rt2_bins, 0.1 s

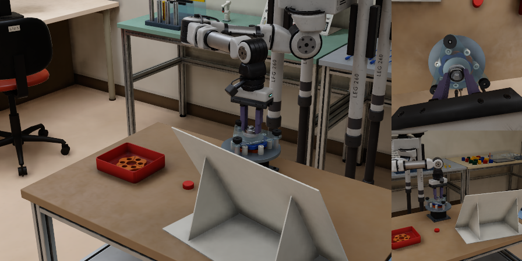R 650 37 925, 0 1 -100, 1 -100 -1, 33. Base. Camera 2000 778 1591, -75 -52 -40, -56 83 -1

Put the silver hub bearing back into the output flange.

0 128 128 128 128 128 128 146 128 128 128
